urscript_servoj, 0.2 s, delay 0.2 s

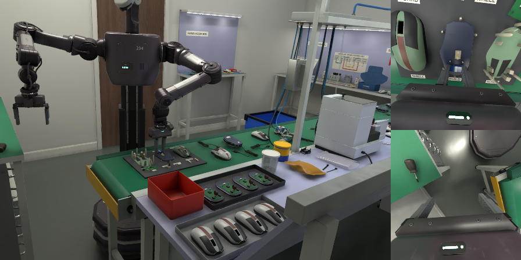R joints -11 104 -4 110 -72 8 112, 373 -456 192, 0 0 -100, 0 100 0, 110. L joints 75 36 -109 109 -67 -21 3, 360 122 32, 0 0 -100, 37 -93 0, 29. Torso joints 777. Base. Camera 1830 -71 642, -92 23 -32, 23 97 6
servoj([-0.1895, 1.8115, -0.0617, 1.9169, -1.2497, 0.1372, 1.9548]) # right
rq_move(0) # right
servoj([1.3096, 0.6228, -1.9099, 1.8954, -1.1637, -0.3580, 0.0483]) # left
rq_move(189) # left
set_torso([0.777])
set_base([0.000, 0.000, 0.0000])

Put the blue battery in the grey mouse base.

servoj([-0.2200, 1.8181, -0.0361, 1.9101, -1.2454, 0.1426, 1.9565]) # right
servoj([1.2851, 0.6099, -1.9210, 1.8558, -1.1339, -0.3671, 0.0192]) # left
rq_move(254) # left
set_base([0.000, 0.000, -0.0002])
